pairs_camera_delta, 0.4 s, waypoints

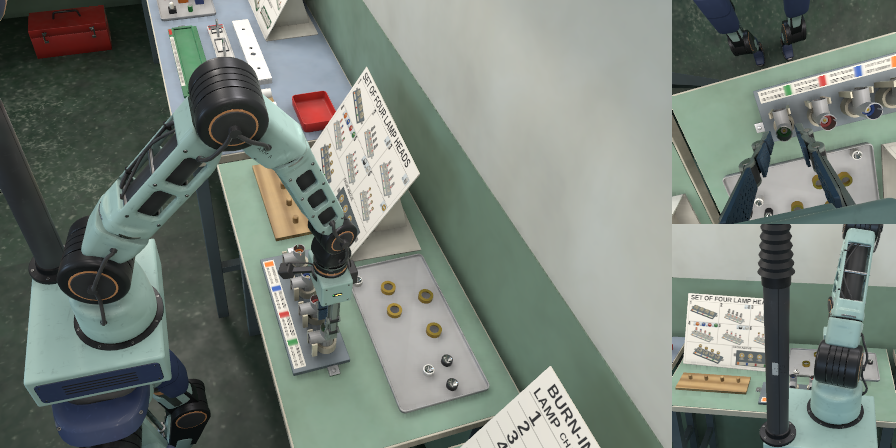R -18 200 1291, -4 68 73, -30 -70 64, 40. Base. Camera 1182, 4 -68 -73

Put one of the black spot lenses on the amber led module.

position x=+11 y=-8 z=-10
